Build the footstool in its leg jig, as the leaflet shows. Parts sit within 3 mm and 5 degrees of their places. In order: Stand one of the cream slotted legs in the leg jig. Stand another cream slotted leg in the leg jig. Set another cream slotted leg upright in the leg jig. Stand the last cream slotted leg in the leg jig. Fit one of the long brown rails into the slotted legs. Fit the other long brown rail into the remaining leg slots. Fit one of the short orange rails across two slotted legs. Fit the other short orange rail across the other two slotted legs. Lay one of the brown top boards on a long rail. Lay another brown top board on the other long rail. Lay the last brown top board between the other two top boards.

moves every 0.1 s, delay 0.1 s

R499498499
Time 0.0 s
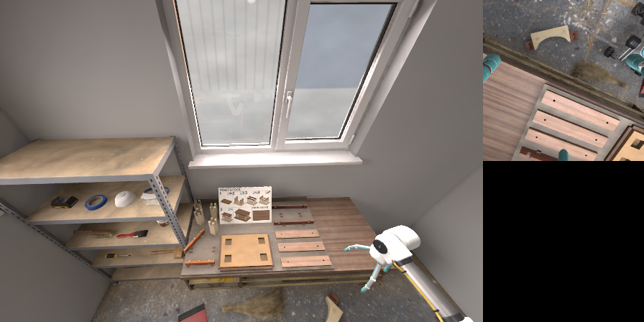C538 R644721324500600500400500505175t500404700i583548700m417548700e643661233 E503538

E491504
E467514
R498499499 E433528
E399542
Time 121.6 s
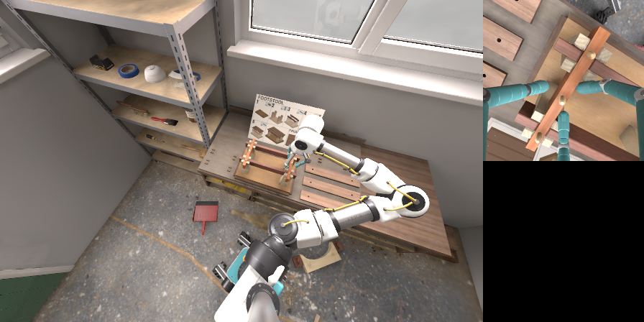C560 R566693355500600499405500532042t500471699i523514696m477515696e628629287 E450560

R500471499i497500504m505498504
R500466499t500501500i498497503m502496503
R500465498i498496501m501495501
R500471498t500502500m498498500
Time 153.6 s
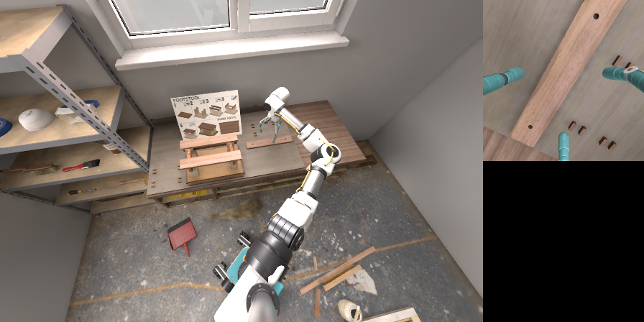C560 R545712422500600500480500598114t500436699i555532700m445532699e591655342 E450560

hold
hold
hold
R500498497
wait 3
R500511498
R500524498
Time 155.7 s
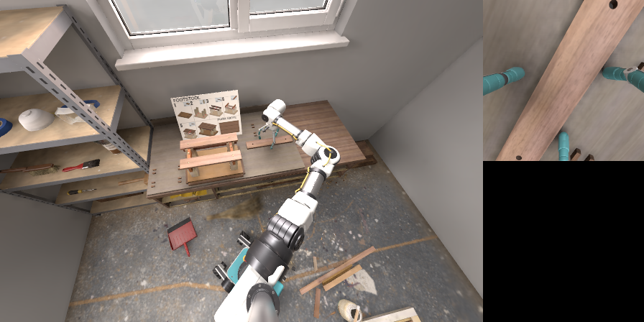C560 R545731422500600500480500598113t500437699i555532700m445532699e592659342 E450560

Ri488493500m512493500
Rt500505500i495497500m505497500
Rt500506499i496496499m506496500
Rt500509499i495495499m506495500
Rt500511499i495494499m507494500
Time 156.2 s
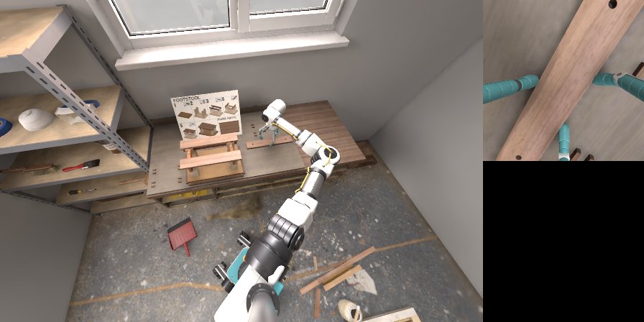C560 R545731422500600500480500598080t500457700i541525700m459525700e592659342 E450560

Rt500513499i496493500m505493500
Rt500515499i497492500m503493500
Rt500516498i497491500m501492499
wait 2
R501489497
R501478497
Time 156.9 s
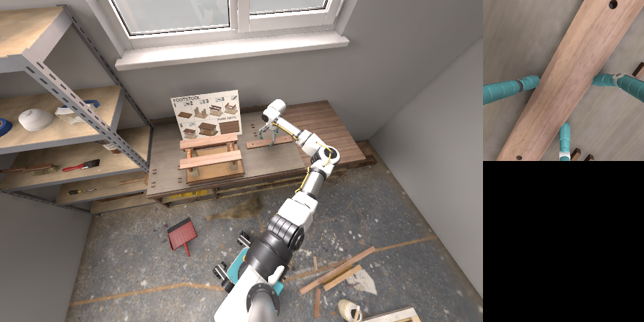C560 R545731422500600500480500598077t500459700i540525700m461525700e592659342 E450560

R500461497
R499448495
R497436493
R496429490
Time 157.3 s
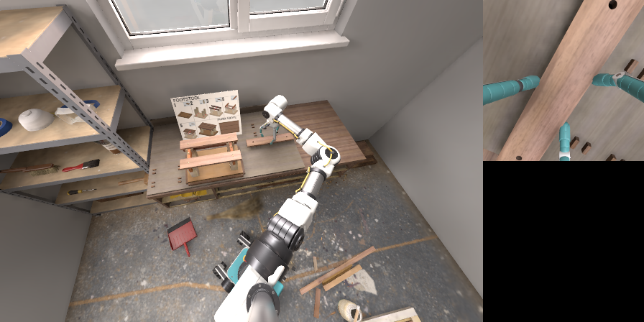C561 R545722422500600500480500598077t500459700i540525700m461525700e592658341 E450560

R493426485
R490425481
R484427476
R478431472e492468503
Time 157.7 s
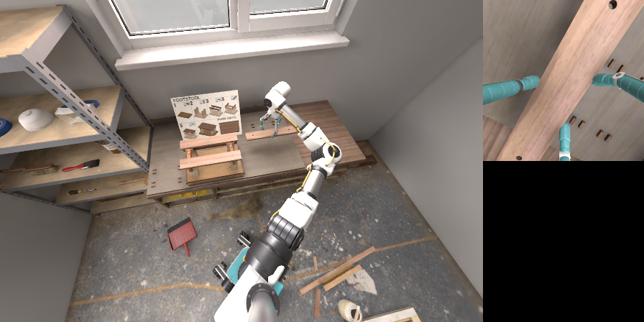C561 R543700419500600500480500598077t500459700i540525700m461525700e591652342 E450560

R469438468e490467503
R460447465e488466503
R449459465e485464503
R441470466
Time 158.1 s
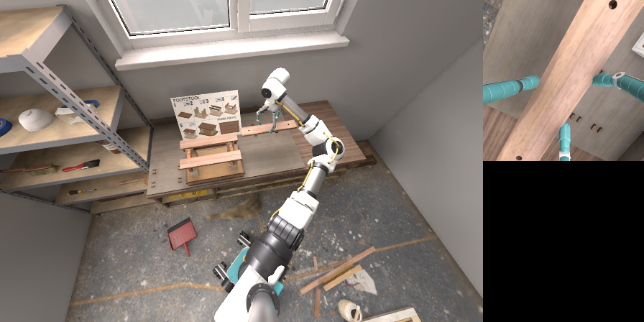C561 R535680410500600500480500598077t500459700i540525700m461525700e589643343 E450560

R434482468
R431492470
R429499472
R429503474499500501500
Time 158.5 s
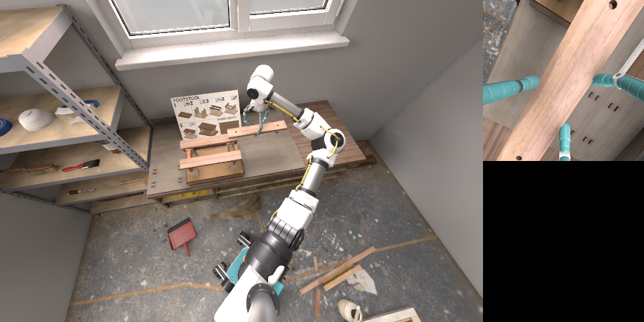C560 R515672400501600500480500598077t500459700i540525700m461525700e582630344 E450560

R428506475e460469507
R428507476e455472508
R428508476
R428508475
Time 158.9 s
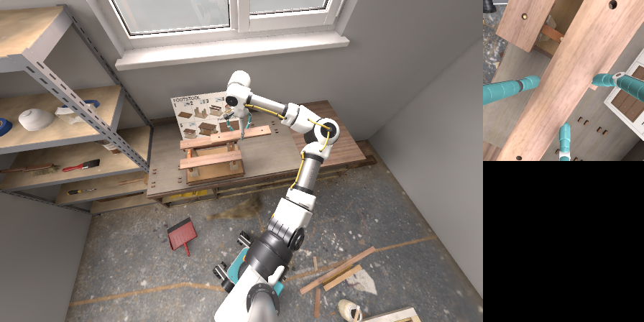C560 R493674392501600500480501598077t500459700i540525700m461525700e570618346 E450560

R429507474
R430507473
R436506472
R443506473
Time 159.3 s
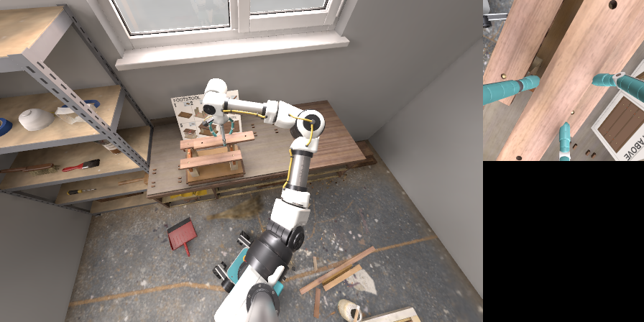C560 R470678384501600499480501598077t500459700i540525700m461525700e554609346 E450560

R458509478
R472511483e479502503
R486509490
R495505495
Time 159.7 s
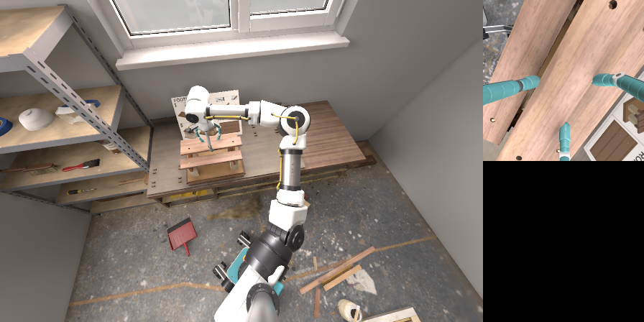C560 R455681377501600499480501598077t500459700i540525700m461525700e542606346 E450560

hold
hold
hold
hold
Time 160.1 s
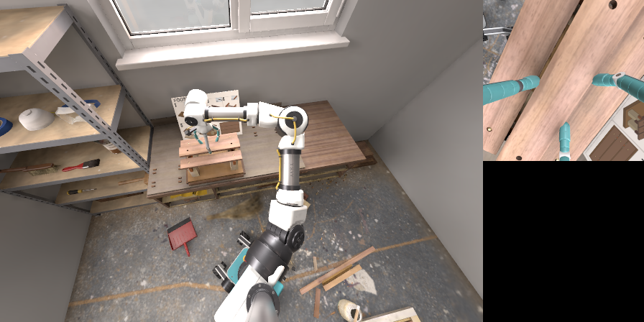C560 R454683376500600499480501598077t500459700i540525700m461525700e541607347 E450560

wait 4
R500501499
R500504500
R500508500
R500509499
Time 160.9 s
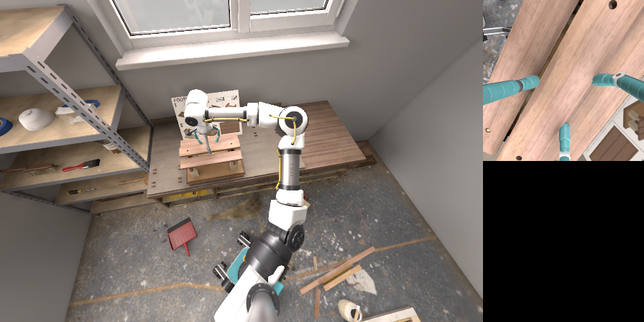C560 R454684377500600499480501598077t500459700i540525700m461525700e541607347 E450560

hold
hold
hold
R500499498
hold
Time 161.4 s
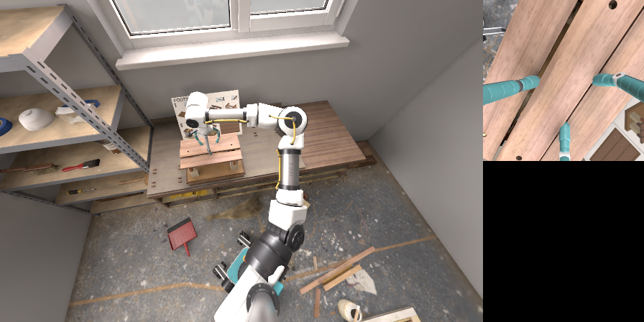C560 R454686377500600499480501598077t500459700i540525700m461525700e541608347 E450560

hold
Rt500502499i501498499m497498500
Rt500492499i510504500m487506500
Rt500486499i517508499m479511499
Rt500483499i521511499m475513498
Rt500497500i505504500m487508498
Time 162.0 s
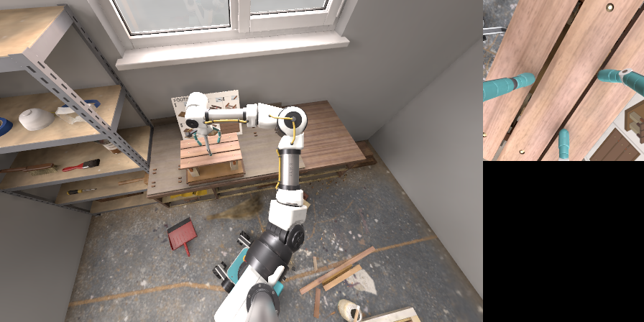C560 R454686377500600499480501598105t500448699i552530699m445532699e541608347 E450560

R500499499t500506501i495498501m504498501
Rt500510501i491495501m512493502
Ri494496500m511493501
Ri493495499m506496500
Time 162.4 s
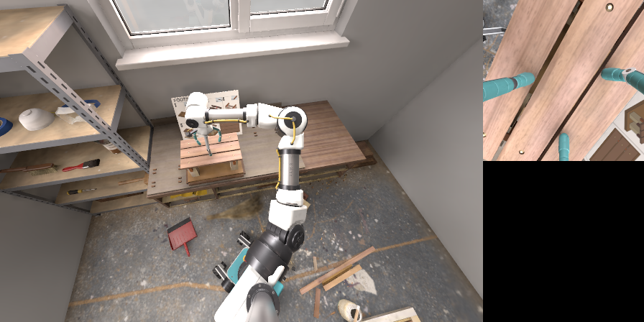C560 R454686377500600499480501598102t500451700i552531700m445532700e541608347 E450560

Ri497497500m508495500
Ri500499500m508494500
Ri502502501m509494501
Ri503503500m505497501
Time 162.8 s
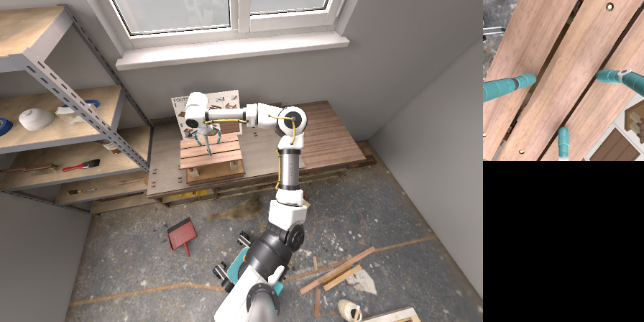C560 R454686377500600499480501598091t500452700i548527699m454527699e541608347 E450560

Ri504504500m499501501
Ri502502500m494505500
Ri500499500m489508499
R500493499t500490500i498498500m496503500
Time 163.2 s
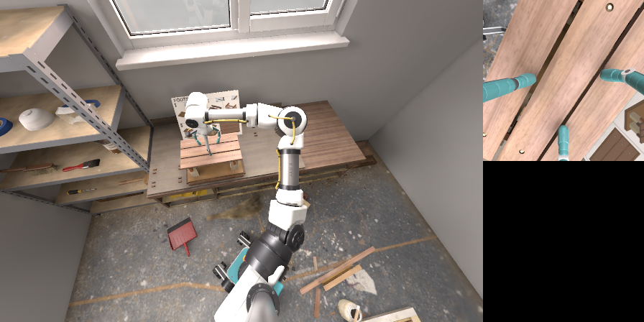C560 R454686377500600500480501598095t500452700i552531700m453527700e541608347 E450560

R501483499t500485500i503501500m494503500
R501467498t500484500i506503500m495502500
R502452495m495502500
R505443492m498501500
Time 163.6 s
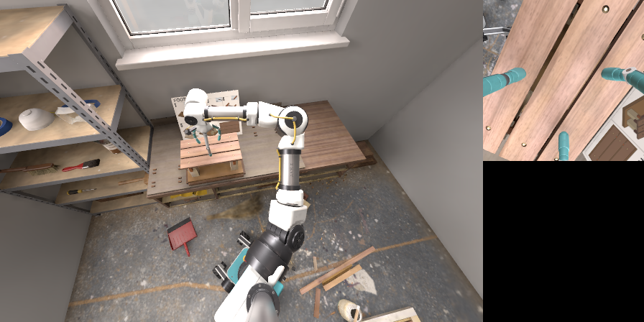C560 R454680377500600499480501598115t500436700i555532700m444532700e541606346 E450560

R508439487
R510444484e506486490
R511452482
R510466485
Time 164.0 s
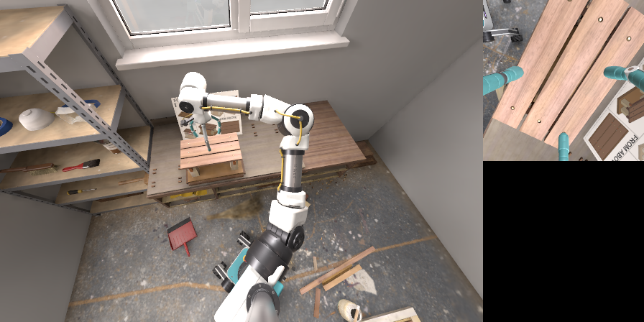C560 R456662374500600499480500598118t500435700i557533700m443533700e542600343 E450560

hold
R503491495
hold
R500498498
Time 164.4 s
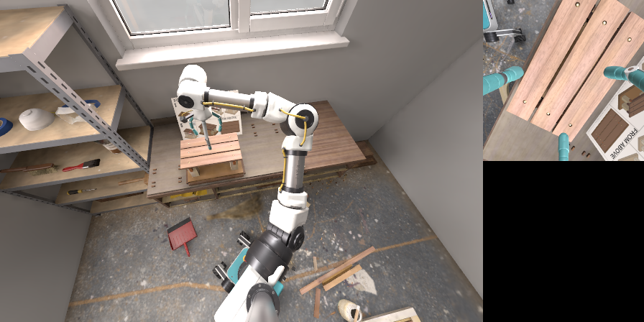C560 R458656371500600499480501598118t500435700i557533700m443533700e544598341 E450560

hold
hold
hold
hold
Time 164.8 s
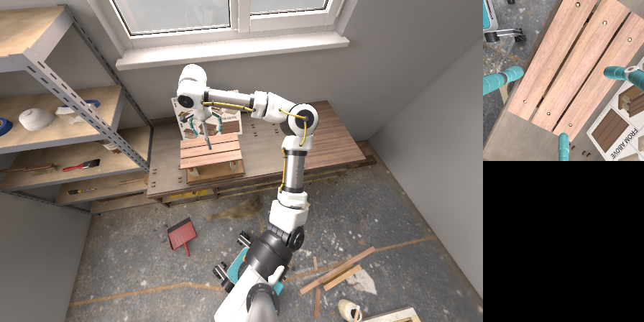C560 R458656371500600499480501598118t500435700i557533700m443533700e544598341 E450560

hold
hold
hold
hold
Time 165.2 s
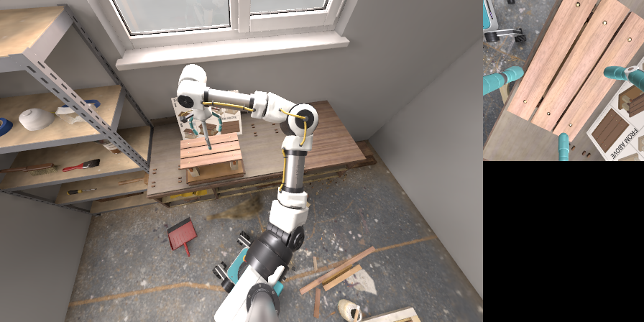C560 R458656371500600499480501598118t500435700i557533700m443533700e544598341 E450560

done
